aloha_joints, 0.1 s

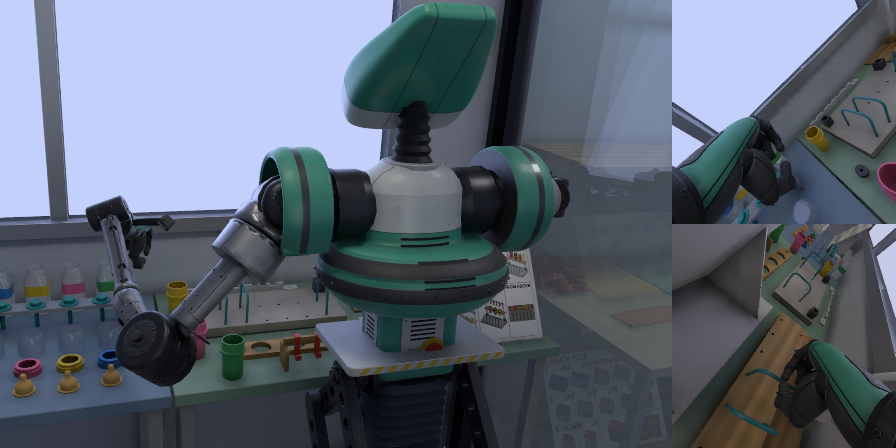R joints 77 53 -80 65 109 -78 -83, 531 -332 110, 0 -17 -99, 0 99 -17, 0, tips 17 37 106, 19 53 108, 7 44 64, -10 41 57, -21 40 52. L joints -18 41 41 120 75 -66 -26, 415 421 195, 29 -10 -95, -90 31 -31, 6, tips 18 -32 106, 18 -63 108, 7 -43 74, -10 -40 66, -21 -39 60. Torso joints 290. Base. Camera -945 484 724, 89 -33 -31, -32 -94 6
[-0.314, 0.707, 0.720, 2.086, 1.313, -1.158, -0.453, 0.07, 0.018, -0.032, 0.106, 0.018, -0.063, 0.108, 0.007, -0.043, 0.074, -0.010, -0.040, 0.066, -0.021, -0.039, 0.060, 1.346, 0.931, -1.393, 1.141, 1.910, -1.363, -1.453, 0.00, 0.017, 0.037, 0.106, 0.019, 0.053, 0.108, 0.007, 0.044, 0.064, -0.010, 0.041, 0.057, -0.021, 0.040, 0.052, 0.290, 0.000, 0.000, 0.000]

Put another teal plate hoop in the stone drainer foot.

[-0.313, 0.708, 0.720, 2.086, 1.313, -1.159, -0.452, 0.07, 0.018, -0.031, 0.106, 0.018, -0.062, 0.108, 0.007, -0.044, 0.074, -0.010, -0.040, 0.066, -0.021, -0.039, 0.060, 1.408, 0.946, -1.435, 1.162, 1.938, -1.380, -1.434, 0.00, 0.018, 0.042, 0.103, 0.020, 0.048, 0.105, 0.007, 0.044, 0.064, -0.011, 0.042, 0.056, -0.021, 0.041, 0.051, 0.290, 0.000, 0.000, 0.000]
